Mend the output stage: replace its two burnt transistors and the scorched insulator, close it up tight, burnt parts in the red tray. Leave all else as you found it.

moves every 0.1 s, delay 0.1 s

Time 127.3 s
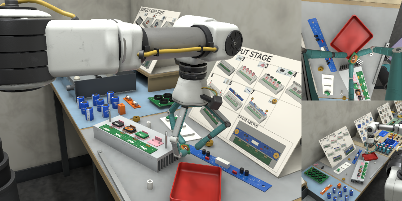C521 R524603402499600500400499509035t500479666i523511668m477511668e456520345

R506536486500516499500
R501523495500509499500
hold
hold
hold
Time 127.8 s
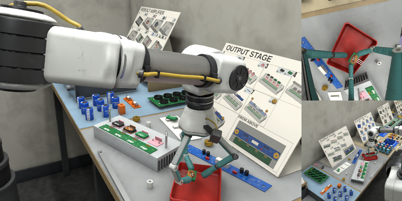C521 R526613398500600500403500523035t500479666i523511668m477511668e456520346

R499499501
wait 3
R499503500
R500508500
R500512500
R500512500
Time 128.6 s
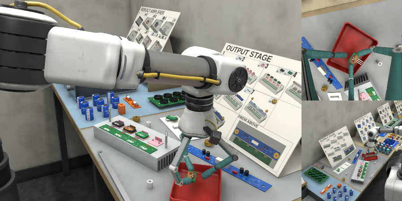C521 R527615398500600500403500523035t500479666i523511668m477511668e457520346

R499511500
R499509500
R499507500
R498505500
Rt500498500i496500498m504500498
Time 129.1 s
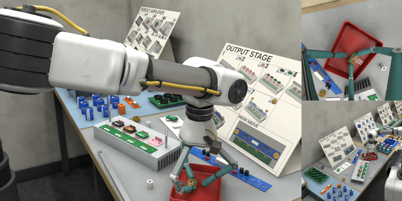C521 R527620398500600500403500523035t500479666i523511668m477511668e458521347

Rt500495501i499501499m501502499
Rt500494502i501503500m499503500
R499498501m499503500
Rt500498501i501502500
Rt500499500
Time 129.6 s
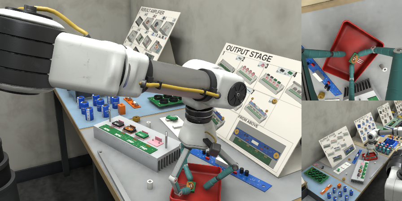C521 R527621398500600500403500523042t500473668i524514668m476514667e458521347

hold
hold
R499490500
R499480501500499500500t500499500
R497462503500495500500
R493449508500490500500e493497496
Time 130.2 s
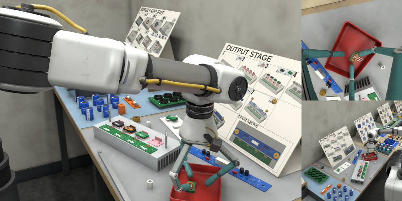C521 R527615399500600500402500521043t500471668i524514668m476514667e457520346

R486443517499485500500e495499497
R480445527499481500500
R472454538500478500500
R467465546500476501500
R463477551500474501500
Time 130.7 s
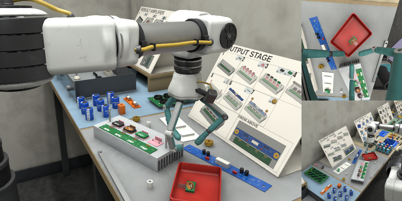C521 R518594411501600500400501493043t500471668i524514667m476514667e456520346

R461485554500473501500
R460493555500473500500
R460499555500474500500
R460506555500474501500
R461513554500475501500
